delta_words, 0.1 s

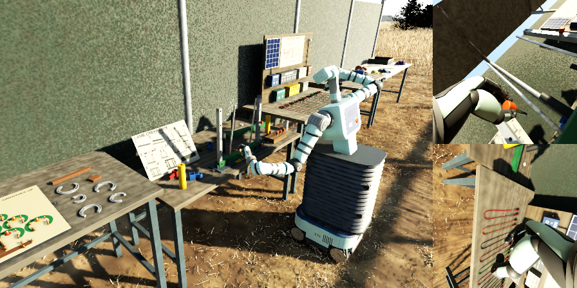R 972 533 2289, 52 69 50, -85 35 40, 15, tips 14 20 90, 14 59 92, 6 36 62. L 140 740 1544, -56 29 77, 2 94 -34, 13, tips 12 -26 105, 20 -51 105, 5 -52 105. Base. Camera 883, -1 41 91, 100 2 0

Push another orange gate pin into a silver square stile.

R right 0t500500500i501500499m500500500 L left 21 down 7 near 14 tipaway 7 ccw 5 tipleft 1 close 13t501488497i500505498m500505498
